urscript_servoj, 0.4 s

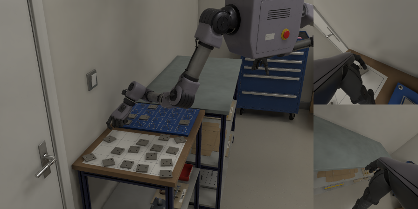R joints -41 69 129 16 -45 58, 363 -402 196, 0 0 -100, 100 0 0, 96, tips 15 -12 123, 26 105 124, 5 106 125, -16 106 122, -40 102 103. L joints 0 23 78 -14 -82 112, 386 554 41, 16 3 -99, 30 -95 2, 37, tips 15 -10 115, 24 -82 116, 5 -43 74, -11 -40 66, -27 -38 60. Torso joints 653. Base. Camera -1032 1054 809, 82 -42 -40, -47 -88 -2
servoj([-0.7222, 1.2083, 2.2579, 0.2724, -0.7773, 1.0059]) # right
rq_move(0) # right
set_thumb([0.015, -0.012, 0.123]) # right
set_index([0.026, 0.105, 0.124]) # right
set_middle([0.005, 0.106, 0.125]) # right
set_ring([-0.016, 0.106, 0.122]) # right
set_little([-0.040, 0.102, 0.103]) # right
servoj([0.0049, 0.4032, 1.3692, -0.2384, -1.4314, 1.9600]) # left
rq_move(156) # left
set_thumb([0.015, -0.010, 0.115]) # left
set_index([0.024, -0.082, 0.116]) # left
set_middle([0.005, -0.043, 0.074]) # left
set_ring([-0.011, -0.040, 0.066]) # left
set_little([-0.027, -0.038, 0.060]) # left
set_torso([0.653])
set_base([0.000, 0.000, 0.0000])

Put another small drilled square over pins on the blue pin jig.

servoj([-0.7374, 1.2308, 2.2554, 0.2568, -0.7648, 1.0376]) # right
servoj([-0.0045, 0.5036, 1.2710, -0.1176, -1.4322, 2.0934]) # left
rq_move(154) # left
set_thumb([0.015, -0.010, 0.114]) # left
